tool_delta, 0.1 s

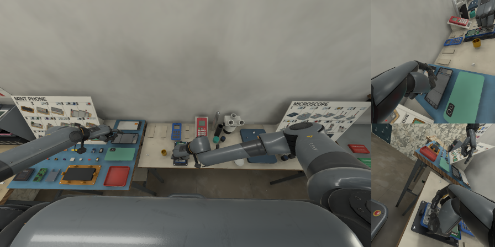R -32 717 238, 0 100 -2, -99 0 17, 0, tips 17 34 107, 25 57 109, 6 44 67, -13 41 60. L -410 616 310, 0 100 1, -58 1 -81, 0, tips 35 -77 95, 30 -110 121, 6 -40 65, -13 -37 59. Base. Camera 757, 0 83 56, 100 0 0

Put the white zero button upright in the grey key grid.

R500500505500500500499t501503499i500497499m500500501r500500500 L500500500t500500500i500500500m500500500r500500500 B500500500
